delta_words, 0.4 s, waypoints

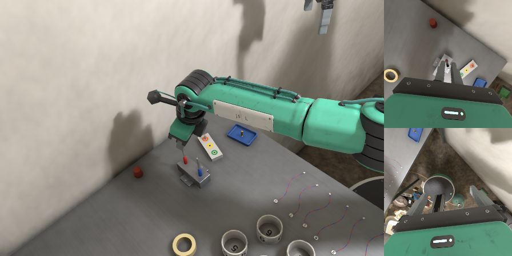R 269 519 838, 0 100 0, -7 0 100, 110. L -103 695 590, -27 95 14, 44 0 90, 16. Camera 818, -8 73 67, 99 11 0

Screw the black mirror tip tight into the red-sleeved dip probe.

R away 1 tipaway 0 L down 1 away 3 ccw 46
